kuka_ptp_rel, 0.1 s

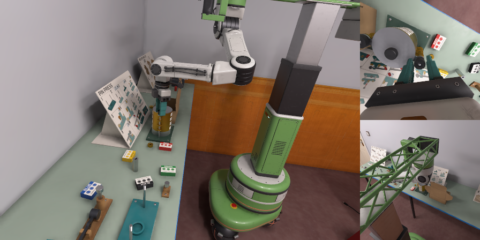R joints -104 70 102 110 -67 -87 -42, 601 263 164, 0 0 -100, -55 84 0, 34. Torso joints 536. Base. Camera 468 1190 586, 3 -90 -44, -99 -9 10

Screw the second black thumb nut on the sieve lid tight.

PTP_REL {A1 -0.29, A2 -1.03, A3 -0.98, A4 0.15, A5 0.60, A6 -1.19, A7 -11.29}
SET_torso({t1 -0.9})
